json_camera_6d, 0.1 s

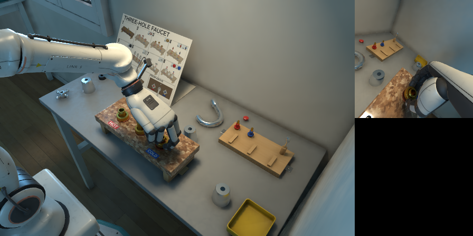R -52 69 867, 1 71 70, 80 42 -43, 37, tips 22 37 177, 34 95 178, 8 94 178, -14 61 80, -31 59 72. Base. Camera 777, -1 -71 -70
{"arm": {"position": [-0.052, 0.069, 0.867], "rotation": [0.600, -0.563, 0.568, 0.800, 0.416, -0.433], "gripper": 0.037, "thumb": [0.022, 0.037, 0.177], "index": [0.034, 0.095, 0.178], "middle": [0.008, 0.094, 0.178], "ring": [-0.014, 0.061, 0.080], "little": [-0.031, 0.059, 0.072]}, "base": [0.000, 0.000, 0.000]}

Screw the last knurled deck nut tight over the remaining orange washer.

{"arm": {"position": [-0.053, 0.070, 0.869], "rotation": [0.600, -0.564, 0.567, 0.800, 0.416, -0.433], "gripper": 0.022, "thumb": [0.022, 0.049, 0.174], "index": [0.032, 0.090, 0.177], "middle": [0.009, 0.088, 0.176], "ring": [-0.014, 0.061, 0.079], "little": [-0.030, 0.059, 0.073]}, "base": [0.000, 0.000, -0.001]}
